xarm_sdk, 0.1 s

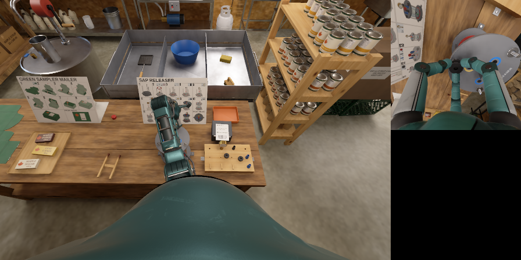R 575 128 205, 0 0 -100, -99 16 0, 22, tips 0 -18 152, 17 10 152, -17 10 151. Base. Head 1 57. Camera 99 1 900, 54 1 -84, 3 -100 0
arm.set_servo_cartesian([575.4, 127.9, 205.4, -179.9, -0.2, -99.0])
arm.set_gripper_position(126)
arm.move_thumb(0.0, -18.1, 152.0)
arm.move_index(16.9, 9.8, 151.5)
arm.move_middle(-17.4, 10.0, 151.4)
base.move(0.0, 0.0, 0.0)
head.move(1.5, 57.3)

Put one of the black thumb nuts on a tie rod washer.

arm.set_servo_cartesian([576.4, 129.9, 204.4, -179.9, -0.2, -124.0])
arm.set_gripper_position(42)
arm.move_thumb(0.0, -2.1, 144.0)
arm.move_index(-1.1, -0.2, 141.6)
arm.move_middle(1.5, -2.9, 139.7)
base.move(0.1, 0.0, 0.0)
